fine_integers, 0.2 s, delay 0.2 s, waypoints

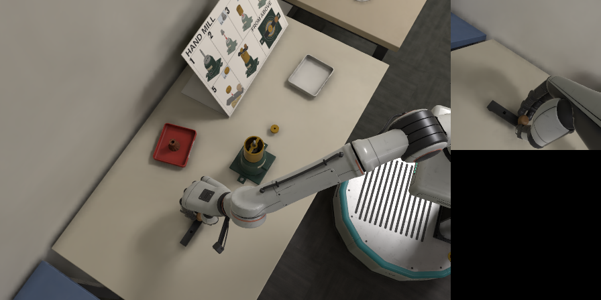R 748 480 835, 3 9 -100, 98 -19 1, 17, tips 22 46 177, 34 84 179, 9 84 178, -14 57 94, -30 55 85. Camera 540 695 2119, 16 -32 -94, -93 -36 -3
74785,48014,83547,-23758,-19648,-1241,1691,2170,4597,17686,3364,8397,17853,870,8438,17824,-1385,5699,9372,-3005,5547,8469

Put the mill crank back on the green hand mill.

74750,47973,83481,-23843,-19548,-1256,0,2319,6630,17022,3213,7489,17545,855,7583,17408,-1385,5699,8972,-2956,5546,8062
